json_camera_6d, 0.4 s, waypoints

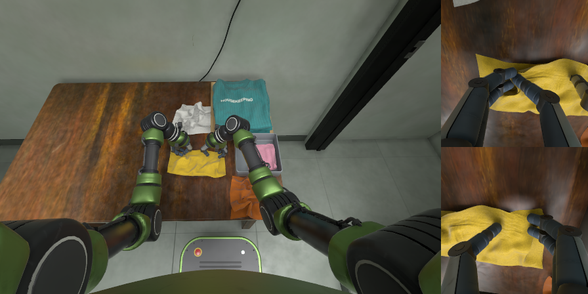R -32 33 946, -12 50 86, 99 0 14, 40, tips 0 -29 146, 12 28 146, -12 28 147. L -173 23 932, 0 47 88, 100 6 -3, 0, tips 0 5 147, 12 -5 147, -12 -7 148. Base. Head 0 60. Camera 859, 0 -50 -87
{"right": {"position": [-0.032, 0.033, 0.946], "rotation": [-0.065, -0.864, 0.499, 0.991, 0.004, 0.137], "gripper": 0.040, "thumb": [0.000, -0.029, 0.146], "index": [0.012, 0.028, 0.146], "middle": [-0.012, 0.028, 0.147]}, "left": {"position": [-0.173, 0.023, 0.932], "rotation": [0.062, -0.879, 0.472, 0.998, 0.055, -0.028], "gripper": 0.000, "thumb": [0.000, 0.005, 0.147], "index": [0.012, -0.005, 0.147], "middle": [-0.012, -0.007, 0.148]}, "base": [0.000, 0.000, 0.000], "head": [-0.001, 1.049]}

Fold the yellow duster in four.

{"right": {"position": [-0.032, 0.034, 0.948], "rotation": [-0.066, -0.865, 0.498, 0.990, 0.006, 0.140], "gripper": 0.040, "thumb": [0.000, -0.030, 0.145], "index": [0.012, 0.028, 0.146], "middle": [-0.012, 0.029, 0.147]}, "left": {"position": [-0.174, 0.019, 0.928], "rotation": [0.046, -0.883, 0.468, 0.999, 0.038, -0.028], "gripper": 0.000, "thumb": [0.000, -0.007, 0.141], "index": [0.012, 0.002, 0.144], "middle": [-0.012, 0.002, 0.144]}, "base": [0.000, 0.000, 0.000], "head": [0.002, 1.049]}
